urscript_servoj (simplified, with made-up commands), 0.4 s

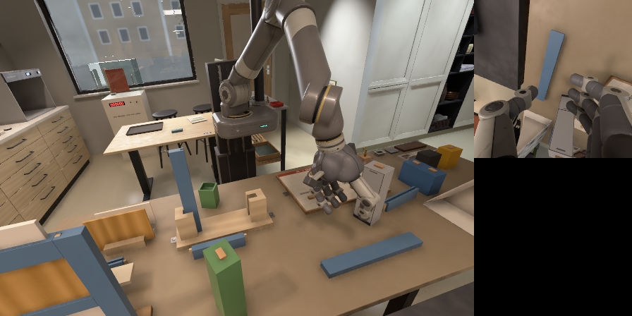R joints -29 40 -33 96 36 57 120, 683 122 161, 18 27 -95, -94 -22 -24, 57, tips 0 -41 175, 30 40 178, 0 40 178, -30 40 178. Torso joints 885. Base. Camera 1030 -229 554, -86 18 -47, 25 96 -9
servoj([-0.5097, 0.6944, -0.5824, 1.6826, 0.6266, 0.9878, 2.0868])
rq_move(159)
set_thumb([0.000, -0.041, 0.175])
set_index([0.030, 0.040, 0.178])
set_middle([0.000, 0.040, 0.178])
set_ring([-0.030, 0.040, 0.178])
set_torso([0.885])
set_base([0.000, 0.000, 0.0000])

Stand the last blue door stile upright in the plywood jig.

servoj([-0.6930, 0.9490, -0.7309, 1.3754, 0.4451, 1.1400, 2.5554])
set_base([0.000, 0.000, 0.0001])
